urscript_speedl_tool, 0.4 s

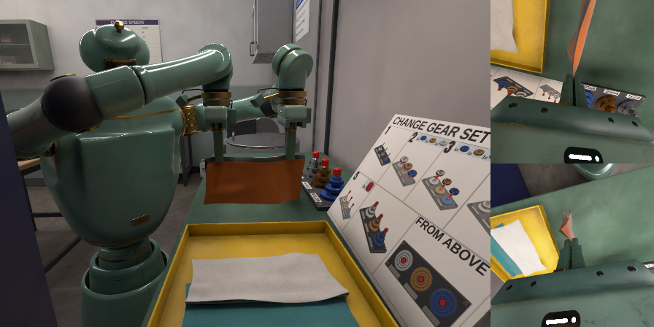R -66 150 632, 0 100 -1, -4 1 100, 2. L 109 151 642, 0 100 1, -4 -1 100, 2. Base. Camera 322, 0 26 97, 100 1 0

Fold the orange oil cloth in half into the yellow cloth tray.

speedl(in_tool([0.000, 0.000, 0.000, 0.00, 0.00, 0.00]), a=5) # right
rq_move(246) # right
speedl(in_tool([0.000, 0.000, 0.000, 0.00, 0.00, 0.00]), a=5) # left
rq_move(255) # left
set_base([0.069, -0.071, 0.000])
